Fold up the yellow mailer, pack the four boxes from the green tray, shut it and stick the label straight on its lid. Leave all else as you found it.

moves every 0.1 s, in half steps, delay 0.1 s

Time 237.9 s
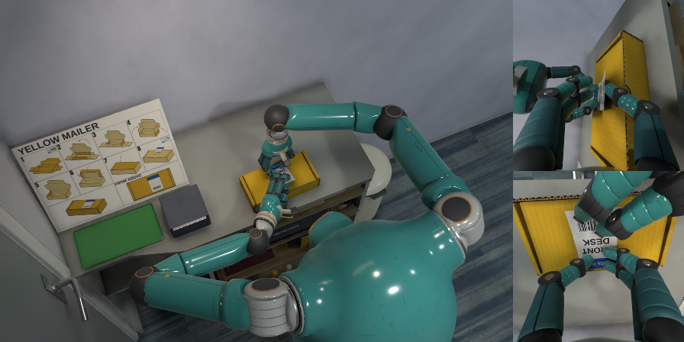C562 R505850439497600492407495465013t500484645i512514646m488515647e580796438 L510847422538529588517591462016t500517646i512484646m488485647e422815338

R502526501498500499500
R500530500 Lt500504499i500496500m500495500
R502532501 Lt500506499i500495500m500494500
Rt500499501 L499498502t500507499
L499498502t500506500
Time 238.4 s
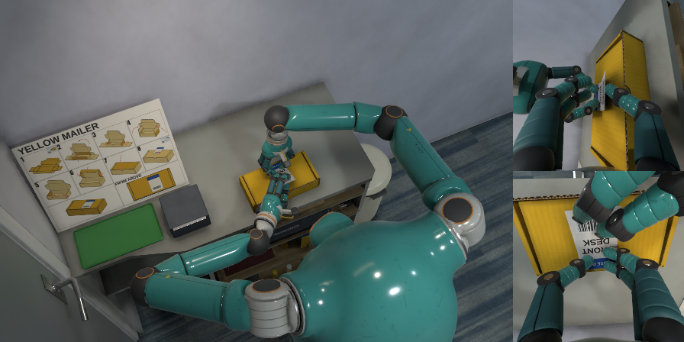C562 R505850439497600492407495464013t500485644i512514646m488515646e580796437 L511847422538529588517591462022t500520644i512480646m488480647e422815338

Rt500502500i500498500m500498500 L499496502t500506501
Rt500506499i500495499m500495499 L497496503
Rt500509497i500492497m500492498 Lt500504501
Rt500510497 L496496505
R502528501t500506498 Lt500501501
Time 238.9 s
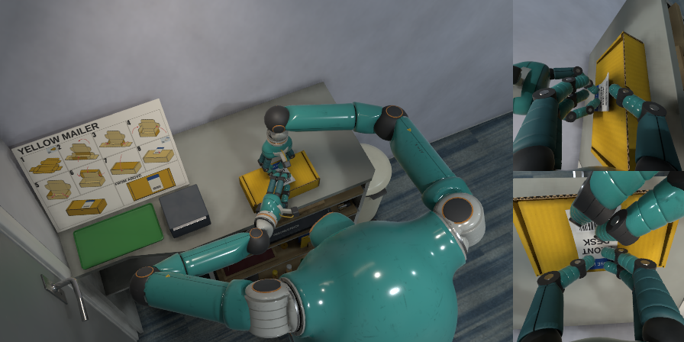C562 R504851439497600492407494464004t500490642i512509645m488513644e580797437 L511847421539529587517591462028t500524645i512479646m488479647e422814339

Rt500500501i500500501m500497501 L497498500
Rt500497502i500503501m500500502 L500500500t500499500
Rt500495503i500504502m500501503 L503500497
Rt500494503i500505501m500502503 L503500497t500498500
Rt500493504i500505502m500503504 L503500497t500498500
